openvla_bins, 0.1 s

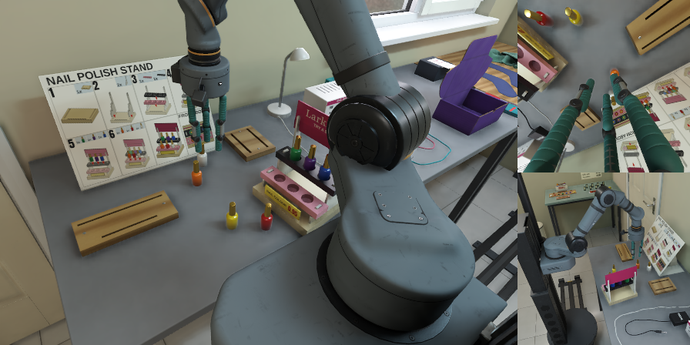R -122 -72 760, -7 77 63, -74 39 -55, 38. Base. Camera 582, 8 -77 -64

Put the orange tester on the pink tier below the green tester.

120 134 135 128 128 128 77 128 128 128
